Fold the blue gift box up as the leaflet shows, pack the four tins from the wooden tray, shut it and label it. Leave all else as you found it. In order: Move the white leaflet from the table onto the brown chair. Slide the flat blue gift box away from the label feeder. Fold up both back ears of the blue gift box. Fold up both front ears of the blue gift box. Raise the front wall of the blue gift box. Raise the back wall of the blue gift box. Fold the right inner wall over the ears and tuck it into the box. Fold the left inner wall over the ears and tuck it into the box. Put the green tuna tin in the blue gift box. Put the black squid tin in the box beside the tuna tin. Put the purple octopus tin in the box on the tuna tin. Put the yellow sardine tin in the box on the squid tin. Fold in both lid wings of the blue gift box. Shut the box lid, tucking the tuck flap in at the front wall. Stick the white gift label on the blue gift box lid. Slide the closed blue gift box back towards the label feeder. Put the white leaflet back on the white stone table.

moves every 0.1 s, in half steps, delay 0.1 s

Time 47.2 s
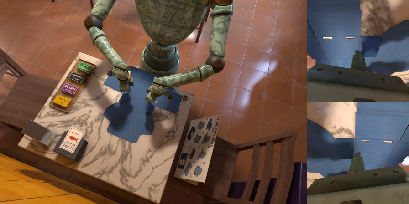C566 R483766385513599494511504599000e434702445 L518765369487599504442496419000e594700388

R479504603505500509500 L583502562498500491500
R463508602506500508500 L593506552498500491500
R458508599506500508500 L598508545498502491500
R455510598505500509500 L599510542498502491500
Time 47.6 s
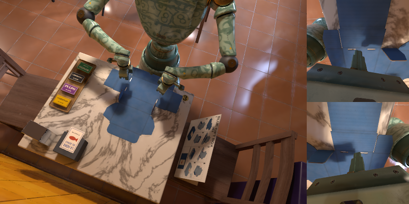C566 R476767408506600497511502599000e422701458 L539767382493600502441497419000e612699390

R455514596505500509500 L597512541498500491500
R460520589505500506500 L591520538498500491500
R473532564504500505500 L562532528498500491500
R487542535504498505500 L533542517499500493500
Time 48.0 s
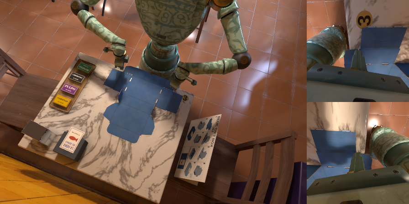C566 R469771423502600499511501599000e415701470 L554771388498600500441499419000e625698396

R497536512 L509534508
R504522499501500502500 L497520502
R506508498 L495508504
L497504502
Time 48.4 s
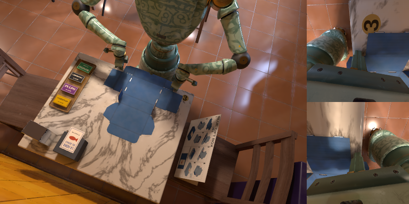C566 R469776425500600500510500599000e416703471 L555776390500600500441500419000e625700397

hold
hold
R515506496 L491500502
R521504494 L484500505
R519504492 L488500504
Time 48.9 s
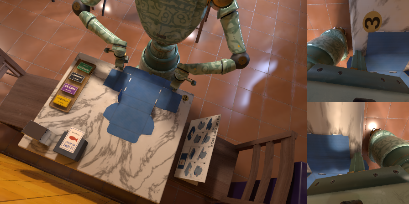C566 R469776425499600501510500600000e417703470 L553776390501600500441500419000e623701396

R516502495 L492498503
R516500495 L492496503
R516494495 L492490503
R515486496 L489482506
